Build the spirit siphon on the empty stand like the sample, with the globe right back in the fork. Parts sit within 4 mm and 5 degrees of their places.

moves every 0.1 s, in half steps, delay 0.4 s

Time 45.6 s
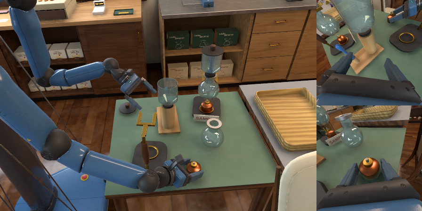C539 R527700397574542552557500418058e412643381 L481676474570560463434536434094e361652496

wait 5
R500474500
R495450497
R472442485500492500500
R445448469500486500500
R424462457502480498500
R411478453502478498500
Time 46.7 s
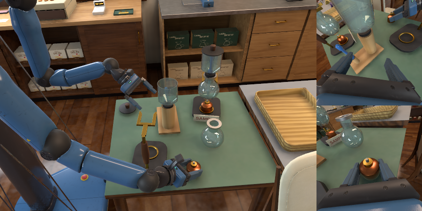C539 R527698397574543552557500418054e411643381 L481676474570560463434536434094e361652496

R405486454502478500500
R402488461500478500500
R398488470500478500500
R396492479500480500500
R395496497502486500500
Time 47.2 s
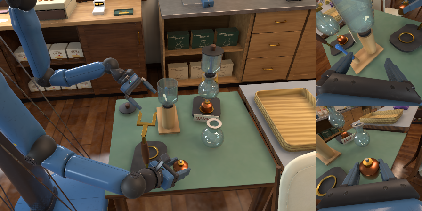C539 R511687388567543561568500426054e398648379 L481676474570560463434536434094e361652496

R395500517502492500500
R404506540
R416508560
R441512582
R468514592
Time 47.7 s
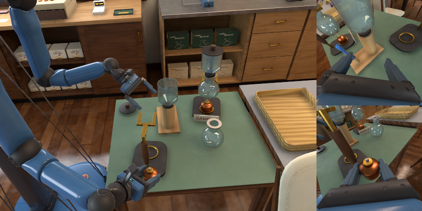C539 R483684381555543571579500439054e383651382 L481676474570560463434536434094e361652496

R492514589500510500500
R508512580500520500500
R514508556502528498500
R510504531502534498500
R509502514500538500500
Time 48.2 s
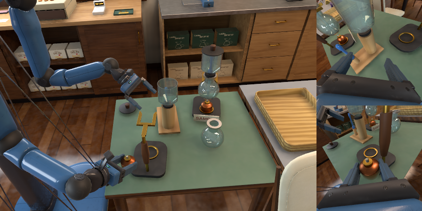C539 R464687399554543572580500440054e363651394 L481676474571560463434537434094e361652496

R508502509500538500500
R507502503500538500500
R506502499500536500500
R506498499502530498500
R504498499502522498500
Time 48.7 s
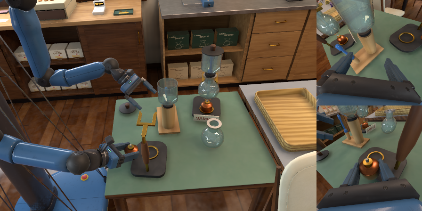C539 R467690413572543555561500421054e347648392 L481676474571560463434536434094e361652496

R502498500500512500500
R500498500500504500500
hold
hold
R524502507
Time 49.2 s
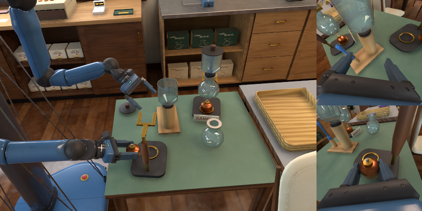C539 R468690413585542531535500406054e342646384 L481676474570560463434536434094e361652496

R546504515
R559504520
R560508522500500500500
R549512519
R533516512
